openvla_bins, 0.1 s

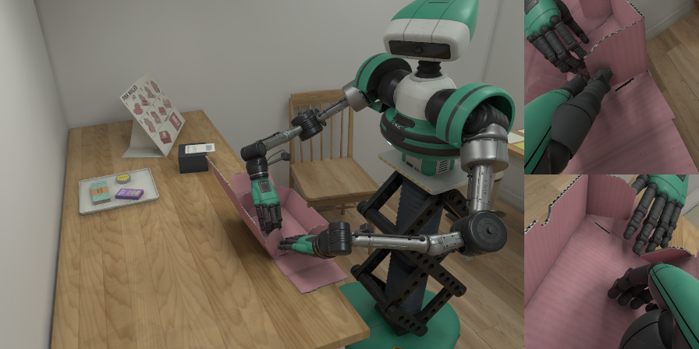R 27 145 1291, 2 88 47, 34 44 -83, 68, tips 15 7 125, 21 90 125, 4 89 125, -12 93 122, -27 91 108. L 130 251 1121, -3 84 55, 48 50 -73, 30, tips 55 -104 74, 27 -144 96, 4 -154 102, -18 -145 98, -39 -123 85. Base. Camera 1605, -2 -88 -47

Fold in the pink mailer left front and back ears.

128 128 128 128 128 128 197 128 128 128 128 128 128 128 128 128 128 128 128 128 128 128 126 125 132 125 130 126 79 128 128 128 128 128 128 128 128 128 128 128 128 128 128 128 128 128 128
